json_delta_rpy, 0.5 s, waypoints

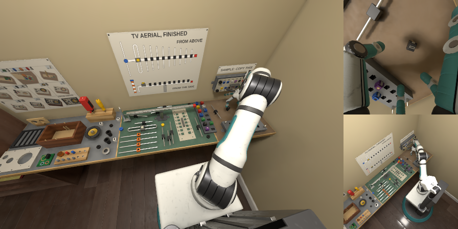R 534 -458 102, 0 0 -100, -16 -99 0, 93, tips 0 -60 147, 112 -36 130, 31 42 147, -31 42 147, -113 -37 129. Base. Camera 17 167 758, 63 -14 -77, -23 -97 0

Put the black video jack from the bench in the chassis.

{"arm": {"position": {"x": 7.6, "y": 1.1, "z": -5.8}, "rotation": {"roll": 0.1, "pitch": 0.1, "yaw": 27.4}, "grip": 0.34, "thumb": {"thumb_x": 0.0, "thumb_y": 17.9, "thumb_z": -0.5}, "index": {"index_x": 0.3, "index_y": 0.0, "index_z": -0.3}, "middle": {"middle_x": -13.0, "middle_y": -18.1, "middle_z": -0.4}, "ring": {"ring_x": 13.0, "ring_y": -18.1, "ring_z": -0.4}, "little": {"little_x": 0.3, "little_y": 0.1, "little_z": 0.3}}, "base": {"forward": 0.0, "left": 0.1, "turn_left": 0.0}}
